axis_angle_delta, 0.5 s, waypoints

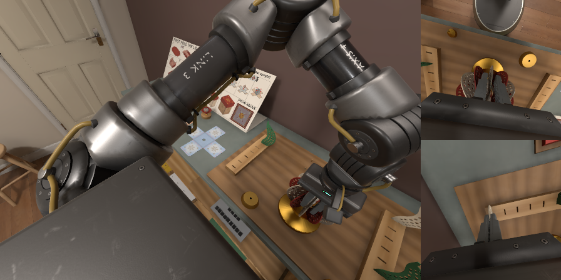R 659 -262 117, 0 0 -100, -100 4 0, 1. L 415 -3 162, 0 0 -100, 4 100 0, 16. Base. Camera 106 58 594, 48 50 -72, 72 -69 0

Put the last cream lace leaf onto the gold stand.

right position: -0.8 5.5 6.1; rotation: 0.03 -0.01 1.00 4.7; gripper: 0.0
left position: -1.5 2.4 4.0; rotation: 0.00 0.00 1.00 25.3
base: 0.0 0.0 0.0
